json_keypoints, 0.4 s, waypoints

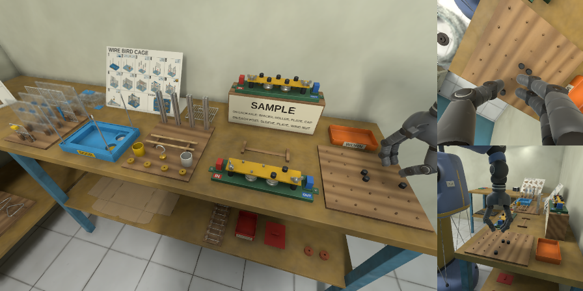R 699 -334 103, -1 1 -100, 82 58 0, 22, tips 0 -23 177, 15 22 178, -15 22 178. Camera 134 23 545, 70 27 -67, 36 -93 -1
{"arm": {"points": [699.9, -336.2, 223.0, 681.8, -346.6, 103.0, 716.4, -322.3, 103.1], "thumb": [0.0, -23.1, 176.9], "index": [15.2, 21.9, 177.9], "middle": [-15.2, 21.5, 177.9]}}

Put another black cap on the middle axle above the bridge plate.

{"arm": {"points": [719.3, -403.6, 184.5, 701.8, -415.0, 64.4, 736.9, -390.4, 64.6], "index": [15.2, 21.5, 177.8], "middle": [-15.2, 21.7, 177.9]}}
